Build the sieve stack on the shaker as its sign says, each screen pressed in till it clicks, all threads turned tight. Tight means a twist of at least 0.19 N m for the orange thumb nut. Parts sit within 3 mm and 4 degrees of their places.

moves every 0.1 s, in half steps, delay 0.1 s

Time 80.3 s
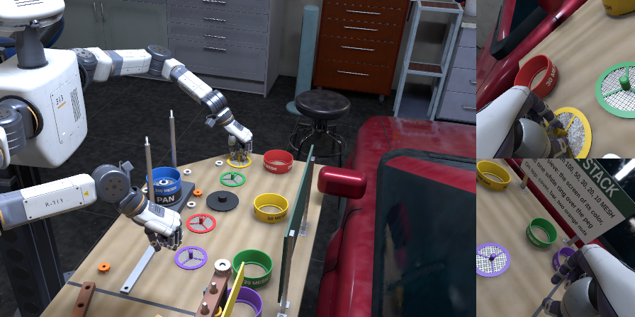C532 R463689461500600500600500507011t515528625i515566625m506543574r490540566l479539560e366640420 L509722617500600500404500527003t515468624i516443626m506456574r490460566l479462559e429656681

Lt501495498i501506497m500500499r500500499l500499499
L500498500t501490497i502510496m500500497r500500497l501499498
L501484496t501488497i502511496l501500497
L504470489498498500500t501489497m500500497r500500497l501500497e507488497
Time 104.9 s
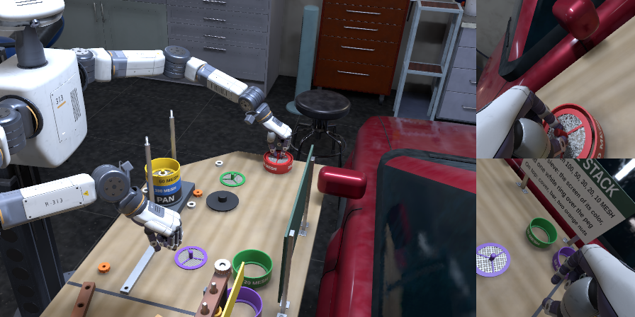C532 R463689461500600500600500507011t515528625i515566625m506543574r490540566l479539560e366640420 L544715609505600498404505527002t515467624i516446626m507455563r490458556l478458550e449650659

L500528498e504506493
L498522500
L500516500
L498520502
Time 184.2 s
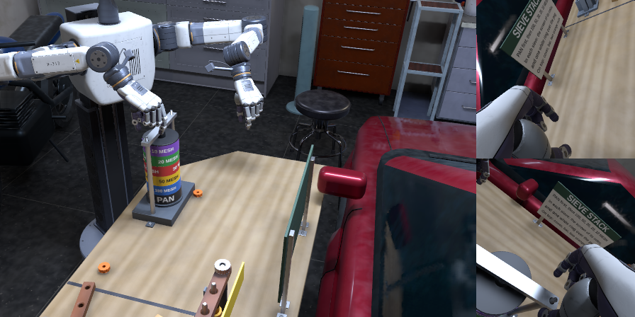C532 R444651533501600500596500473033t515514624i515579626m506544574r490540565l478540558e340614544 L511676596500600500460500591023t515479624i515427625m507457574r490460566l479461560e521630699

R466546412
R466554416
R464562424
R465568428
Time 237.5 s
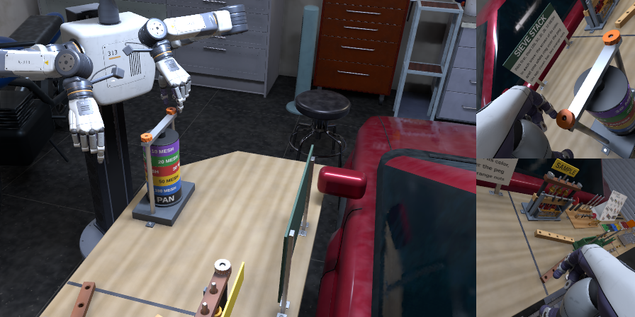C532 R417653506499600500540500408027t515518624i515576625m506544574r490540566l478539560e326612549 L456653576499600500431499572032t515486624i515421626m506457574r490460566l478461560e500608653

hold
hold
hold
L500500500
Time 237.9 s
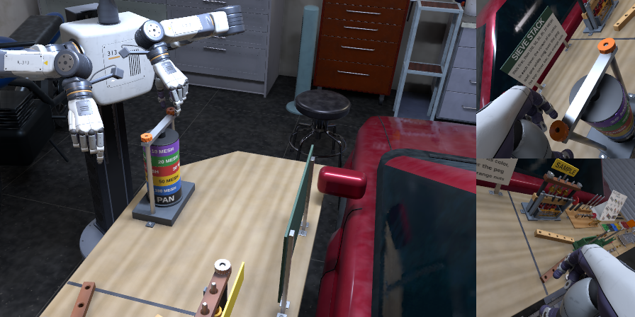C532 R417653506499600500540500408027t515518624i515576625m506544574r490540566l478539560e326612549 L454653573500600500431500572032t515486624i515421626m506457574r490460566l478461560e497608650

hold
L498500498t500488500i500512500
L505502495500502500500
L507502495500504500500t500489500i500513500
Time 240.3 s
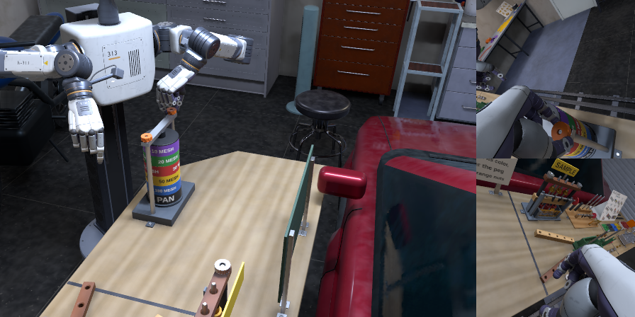C532 R417653506499600500540500408027t515518624i515576625m506544574r490540566l478539560e326613549 L455654572500600500591500541011t523471624i515436626m506455562r490458556l478459551e506633652

L500498502500542500500t493462482i508541478
L500498502500530500500
L499498504500524498500
L499498504500524498500t490463482i508542477e485488483
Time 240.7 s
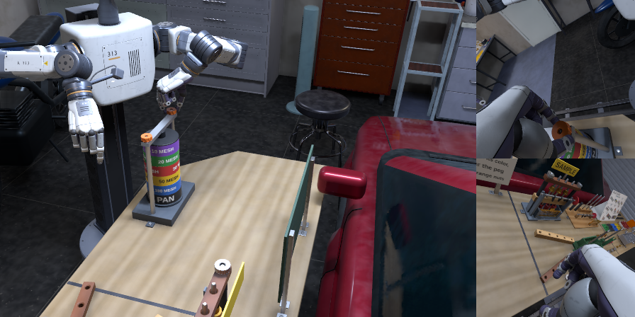C532 R417653506499600500540500408027t515518624i515576625m506544574r490540566l478539560e326613549 L455654572499600499599501513011t525471624i515435626m506455562r490457556l478459551e500635645

L500500500500494500500
hold
hold
L502500490500500500500
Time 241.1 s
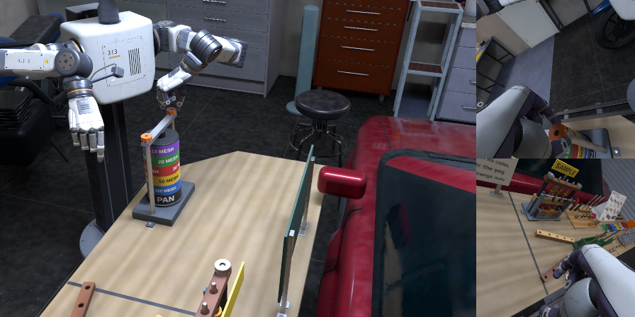C532 R417652507499600500540500409027t515518624i515576625m506544574r490540566l478539560e326612549 L455654573499600500599501513010t519470624i516436626m506455562r490457556l478459551e500634645

hold
L499502494
Lt495464483
hold
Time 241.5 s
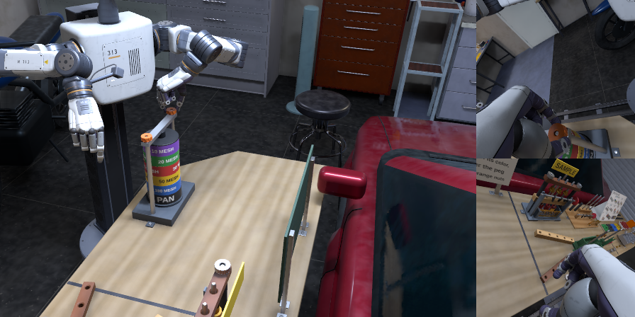C532 R417653507499600500540500408027t515518624i515576625m506544574r490540566l478539560e326612549 L455654574499600500599501513010t518470624i516436625m506455562r490457556l478459551e500634645

L500502492
Lt498472489i505533485
Lt498490497i501512496
L500502492t500501500i500499500
Lt500502500i501496500
Lt499503499i500495500
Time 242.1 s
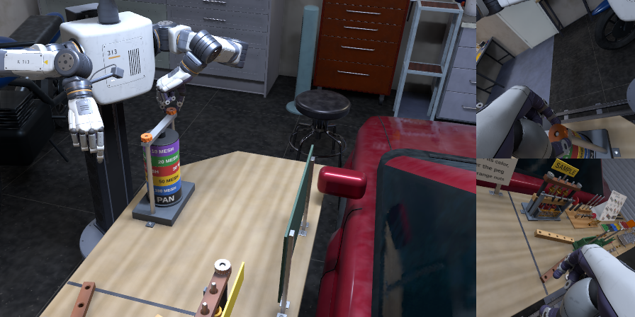C532 R417653506499600500540500408027t515518624i515576625m506544574r490540566l478539560e326612549 L455654573499600500599501513012t519473624i516436625m506455562r490457556l478459551e500634645

Lt497511500i500488500m500501505r500502504l500500503
Lt495511500i499490500m500501506r500501504l500501503
Lt496508500i499495500m500499507r500502507l501502506
Lt498501500m500500506
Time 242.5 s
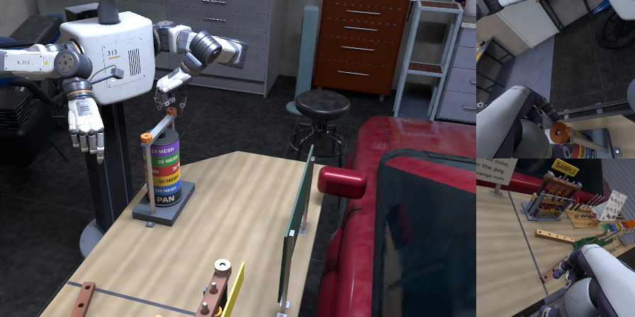C532 R417653506499600500540500408027t515518624i515576625m506544574r490540566l478539560e326612549 L455654572499600500599501513027t517482624i516425626m506456566r490459559l478459553e500634645

Lm500500505r500500503l500500503
Lt500498501m500501504r500500502l500500502
L501498496500494500500r500500502
L502496492500488500500t500499500
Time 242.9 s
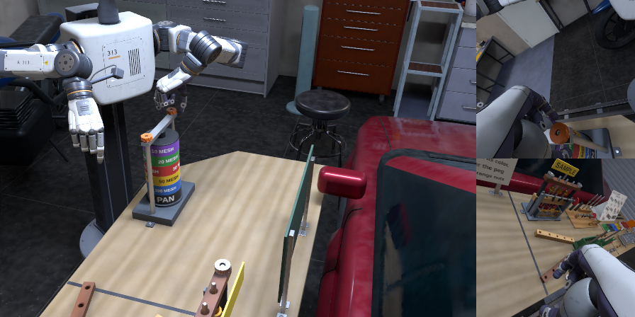C532 R417653506499600500540500408027t515518624i515576625m506544574r490540566l478539560e326612549 L455654573499600500599501513028t515483624i515424625m506456573r490459564l478460558e500634645

L501496494500486500500r500500501l501500501
L500498498500486500500r500500501
L500500500500488500500
L502502500500484500500
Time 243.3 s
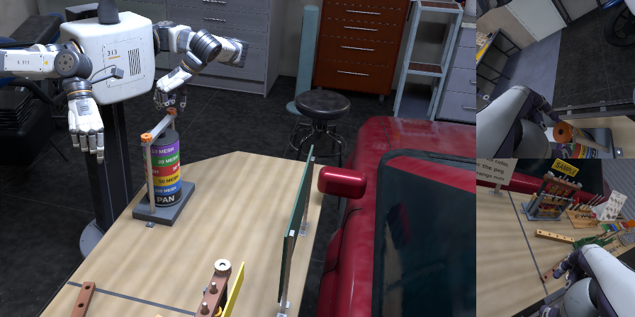C532 R417653506499600500540500408027t515518624i515576625m506544574r490540566l478539560e326612549 L455653571499600500597501522027t515482624i515424625m506456574r490460566l479461559e501634646

L502502500500452500500
L500500500500424500500e538486554
L500498502500442502500
L500498502500478502500
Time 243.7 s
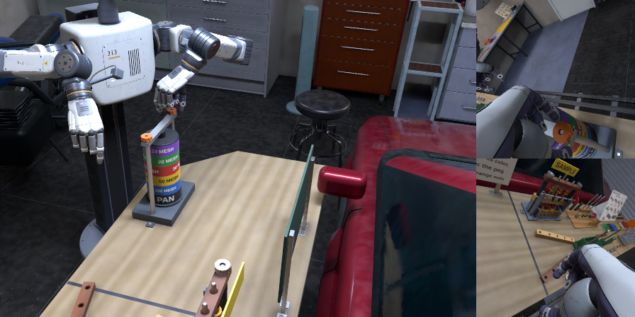C532 R417653506499600500540501408027t515518624i515576625m506544574r490540566l478539560e326612549 L455654571500600500585500553027t515482624i515424625m506456574r490460566l479461560e506633652

hold
L499500496500500500500
L500500500t500494500i500506500
L499500504500502500500t500488500i500512500
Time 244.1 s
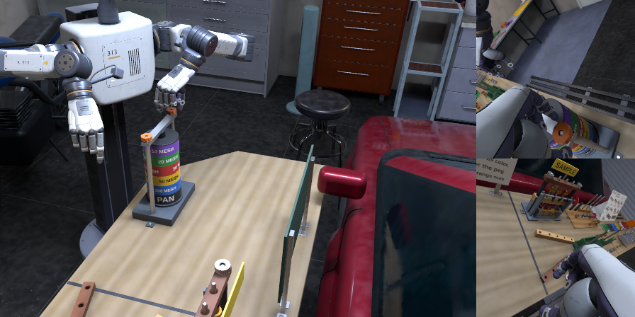C532 R417653506499600500540501408027t515518624i515576625m506544574r490540566l478539560e326612549 L455654571499600500579501561027t515482624i515424625m506456574r490460566l479461560e507632654

L501500506500504500500i500512500
L499500504500504500500i501513500
L500500502500504500500t501497499i501504499
L498502500500506500500t502482494i503518492m500500498r500500498l500500498
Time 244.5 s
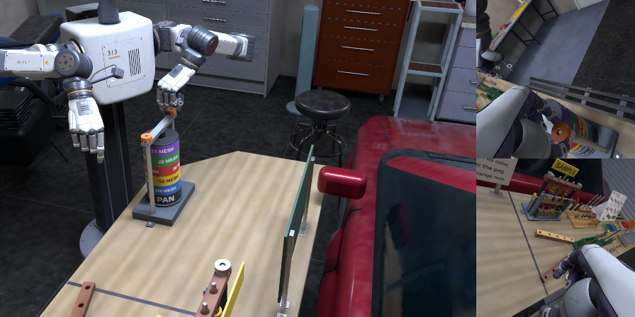C532 R417653506499600500540500408027t515518624i515576625m506544574r490540566l478539560e326612549 L455653572499600499580501559014t514474625i515434626m506456574r490460566l479461560e507632655

L500502500500508500500t504467486i505531484m500500497r500500497
L500500502500516500500t505461482i507536481m500500497l501500497
L500498502500524500500i506535482m500500497r500500497
L498498502500528500500t503462483i506537481m500500497r500500497l501500498
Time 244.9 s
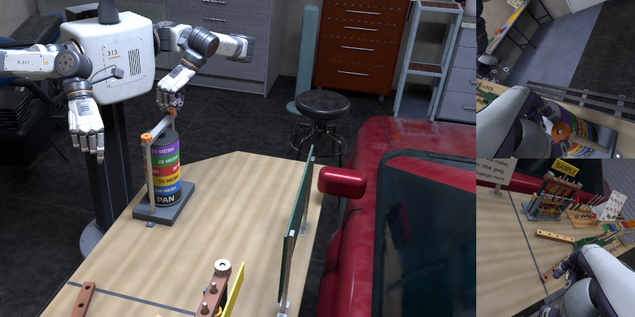C532 R417653506499600500540501408027t515518624i515576625m506544574r490540566l478539560e326612549 L455654572499600499584501554011t516472624i516436625m506456571r490460564l479461557e507633653

L498498502500528500500m500500497r500500497l500500498
L498498502500522500500m500500497r500500497l500500498
L498498502500516500500
L497498504500512500500t499462482i508538480m500500497r500499497l500499498
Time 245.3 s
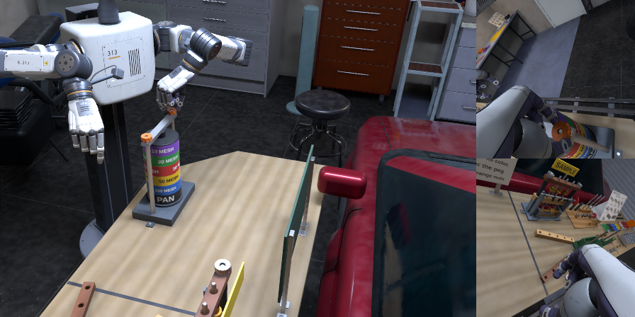C532 R417653506499600500540501408027t515518624i515576625m506544574r490540566l478539560e326612549 L455654572499600499593501538011t520472624i515436625m507456568r490460560l479461555e504634650

L497498504500512500500
L497498504500512500500t497462483m500500497l500499498
L497498504500512500500
L500498502500498500500t496463483m500499498r499499499l500499499
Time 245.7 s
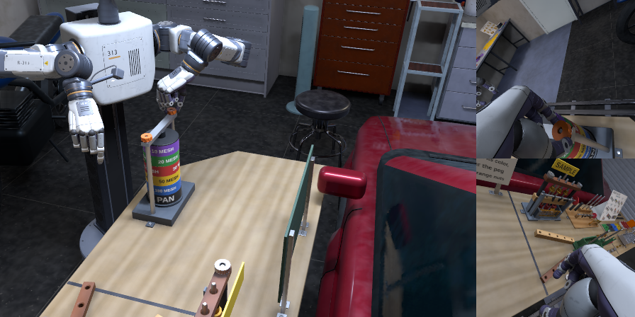C532 R417653506499600500540501408027t515518624i515576625m506544574r490540566l478539560e326612549 L455654572499600499595501530011t521472624i515436625m507456565r490459558l479460552e503635648

hold
Lt494463482l500499499
Li508539479r500499499
hold
L498498502500498500500t497475491i505527489
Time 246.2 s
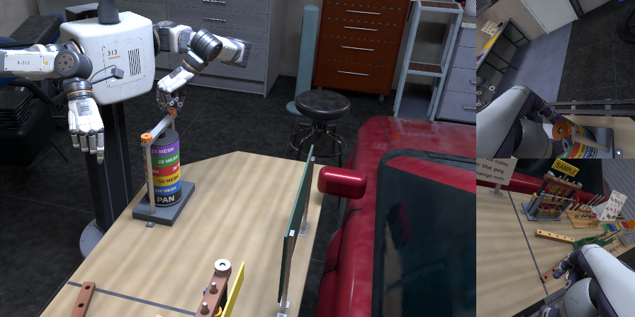C532 R417653506499600500540501408027t515518624i515576625m506544574r490540566l478539560e326612549 L456654572499600499595501532011t521471624i515435625m507455563r490458556l478458551e503635648

L498498502500492500500t498494499i501507499
L500498502500486500500t500501500i500498500r500501501
L500498502500484500500t500503500i500496500
L500498502500482500500t500506500i500494500m500500501l500501501
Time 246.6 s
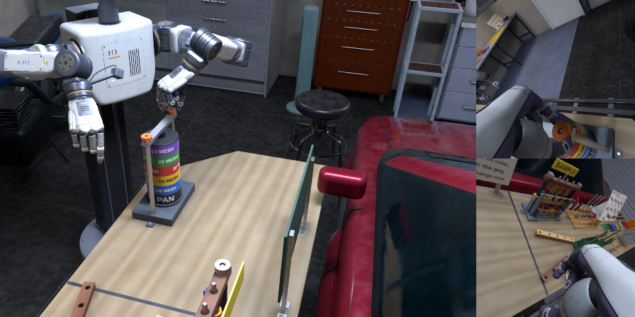C532 R417653506499600500540500408027t515518624i515576625m506544574r490540566l478539560e326612549 L455654572499600499592501539015t521474624i515433625m507455563r490458556l478458551e504635649

L500498502500480500500t497510500i500490500m500501505r500500503l500500503
L500496500500484500500t496508500i500493500m500501506r500501503l500501503
L500484498500490500500t496504500m500500506r500501507l501502506
L504472501t497500500m500500506l501501503
